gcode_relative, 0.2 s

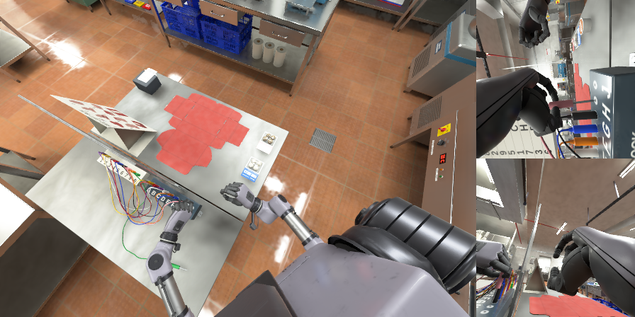R 333 -34 175, 73 63 -28, 44 -10 89, 8, tips 15 30 108, 22 63 109, 5 43 74, -11 40 66, -27 38 60. L 415 133 131, 89 -20 -42, 7 96 -29, 1, tips 15 -34 108, 22 -56 109, 5 -45 62, -12 -43 55, -28 -41 50. Base. Head -34 69. Camera 206 -32 861, 30 -20 -93, -57 -82 0

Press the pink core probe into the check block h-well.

T1 G91 G1 X0.0 Y0.0 Z0.0 A0.0 B0.0 C0.0 S8.2
T2 G91 G1 X-0.3 Y0.3 Z-1.8 A0.0 B0.0 C0.0 S0.0
